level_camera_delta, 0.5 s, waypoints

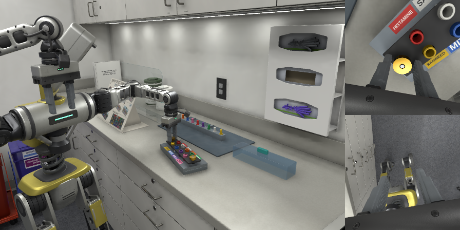R -314 204 740, 0 100 0, -63 0 -77, 47. L -22 544 1308, 0 100 0, -55 0 -83, 36. Base. Camera 610, -1 31 95, 100 4 0

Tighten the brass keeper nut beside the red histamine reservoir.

R500500500 L500500500500381500500 B500500500
